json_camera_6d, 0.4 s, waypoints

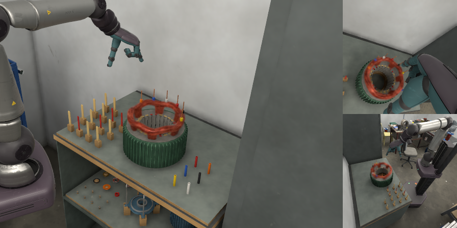R -157 -184 1285, -7 84 53, 88 -20 44, 72, tips 15 -12 123, 16 105 124, 6 44 74, -10 39 69, -22 39 61. Base. Camera 951, 7 -84 -54
{"arm": {"position": [-0.157, -0.184, 1.285], "rotation": [-0.473, -0.501, 0.725, 0.878, -0.199, 0.436], "gripper": 0.072, "thumb": [0.015, -0.012, 0.123], "index": [0.016, 0.105, 0.124], "middle": [0.006, 0.044, 0.074], "ring": [-0.010, 0.039, 0.069], "little": [-0.022, 0.039, 0.061]}, "base": [0.000, 0.000, 0.000]}

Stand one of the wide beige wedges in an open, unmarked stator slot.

{"arm": {"position": [-0.143, -0.170, 1.295], "rotation": [-0.675, -0.433, 0.597, 0.734, -0.314, 0.601], "gripper": 0.045, "thumb": [0.015, 0.007, 0.124], "index": [0.015, 0.084, 0.125], "middle": [0.006, 0.044, 0.074], "ring": [-0.010, 0.040, 0.066], "little": [-0.021, 0.039, 0.060]}, "base": [0.000, 0.000, 0.000]}
